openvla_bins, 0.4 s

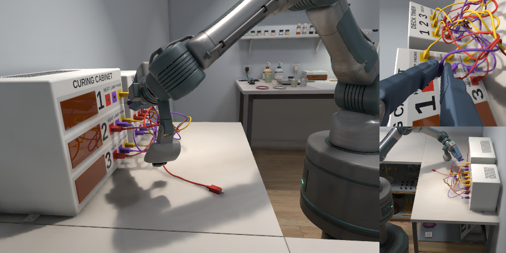R -142 -59 627, -49 14 86, 14 99 -8, 9. Base. Camera 314, -3 -95 -30

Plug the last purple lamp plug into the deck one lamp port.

111 118 143 162 164 144 0 128 128 128
